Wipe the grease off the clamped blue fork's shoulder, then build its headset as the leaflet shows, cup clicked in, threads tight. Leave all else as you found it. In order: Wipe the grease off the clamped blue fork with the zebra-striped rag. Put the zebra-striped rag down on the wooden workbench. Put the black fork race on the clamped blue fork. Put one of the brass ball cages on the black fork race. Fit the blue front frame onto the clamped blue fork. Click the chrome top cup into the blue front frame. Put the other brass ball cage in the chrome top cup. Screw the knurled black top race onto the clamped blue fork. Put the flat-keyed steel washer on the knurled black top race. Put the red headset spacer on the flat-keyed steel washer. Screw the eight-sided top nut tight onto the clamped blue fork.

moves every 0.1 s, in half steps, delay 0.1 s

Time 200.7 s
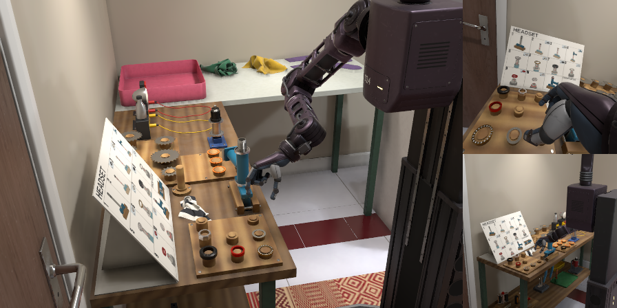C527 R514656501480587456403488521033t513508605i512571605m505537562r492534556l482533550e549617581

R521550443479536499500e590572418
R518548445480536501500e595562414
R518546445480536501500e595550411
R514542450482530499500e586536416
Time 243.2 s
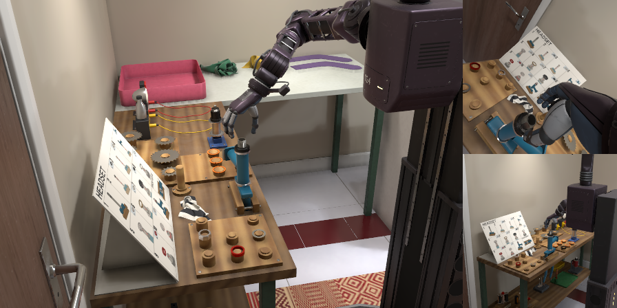C527 R504630540496600499407496463053t512507604i518572606m504572605r490572602l476574592e553576611

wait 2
Rt500497500i499503500m500493498r500497499
Rt500492501i497509500m500480489r500482494l502491501
Rt500486500i496514499m501467471r501468480l505470493
Rt500486499i496513498m501473465r502466461l506459473
Rm501486473r502481463l504471461
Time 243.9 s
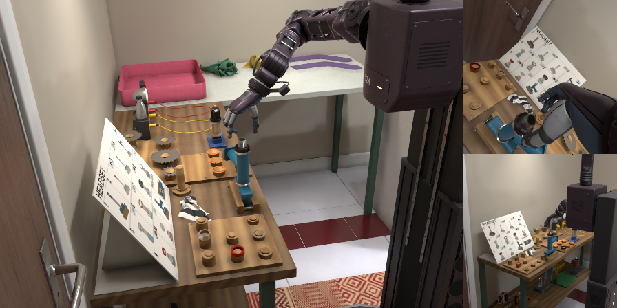C527 R504630540496600499407496463054t512499605i515581606m504550593r490554595l479561593e553576611

Rr501494475l501490469
Rm501498494l499500483
Ri500501500m500500496l500500496
Rr500500498l501500498
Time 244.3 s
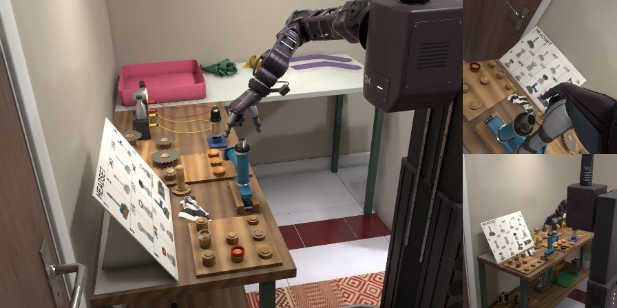C527 R504630540496600499407496463059t512490603i513588604m505536566r492534557l482532553e553576611

Rr500500499l501500499
Rm500500499l500501498
R503508490500494500500t501508500i500491501
R504518479500486500500t501513496i500488497
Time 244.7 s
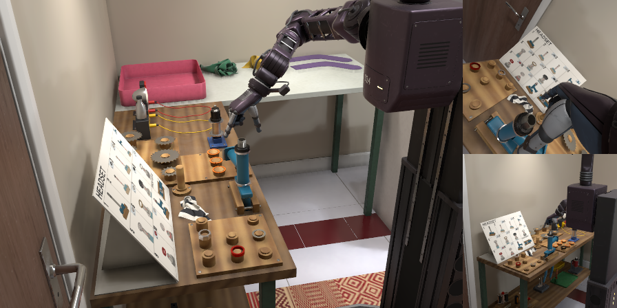C527 R504630540496600499407496463060t512490603i513589604m505537563r492534556l482532551e553576611

R505530465502478499500t500515489i500488493
R507540454502470499500t500512488i500489487
R508546445502464499500t500513498i500489499m500500499r500500499l500500499
R508548443502460499500t500500499i500499496m501500500r500501500l501500500
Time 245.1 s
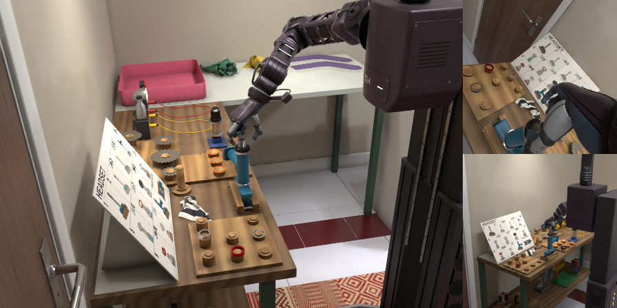C527 R505636533497600499414497448033t513508594i513571595m505536562r492534556l482533550e551581609

R509550441502458499500t500506498i501494499r500500499l500500499
R509550441502458499500t501518492i503481491m500500498r500500498l500500498
R509550441502460499500t500497498i500501496m499500500r500500501l500500501
R509550441502460499500t500493498r500500501l500500501
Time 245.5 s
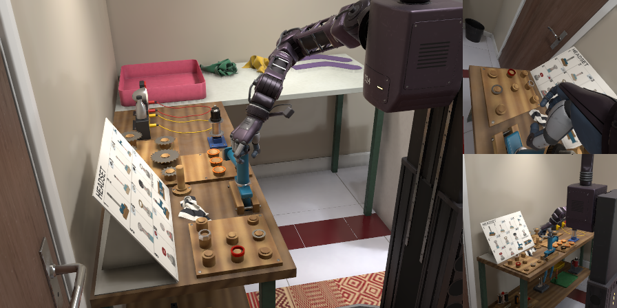C527 R507645523499600499432499427014t513521591i515557592m505537561r492534554l482533549e546588603

R509550441500460500500i498512500
R509550441500460500500m500500501e462520459
R509550441502460499500e461520454
R508550443503460500500e460518450
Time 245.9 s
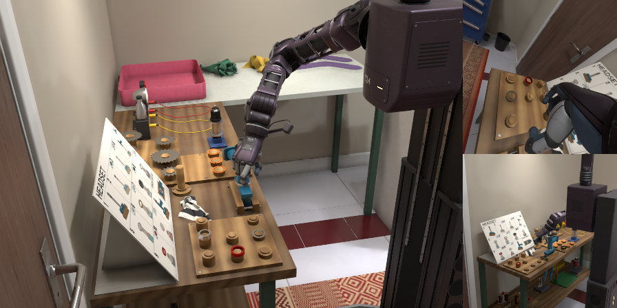C527 R509655512499600500453499411030t513510591i513569591m505536562r492534555l482533550e540595595

R509550441502460499500e460520447
R509550441502460499500
R509548441502460499500
R508546445502462499500
